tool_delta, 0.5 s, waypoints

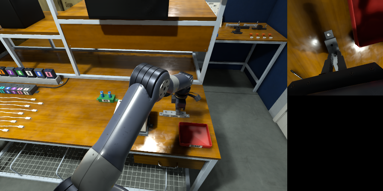R 177 677 584, -1 100 -1, -12 -1 -99, 15. Base. Camera 710, -2 68 73, 100 3 0

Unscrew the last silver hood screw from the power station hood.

R469505449500500570500 B500500500
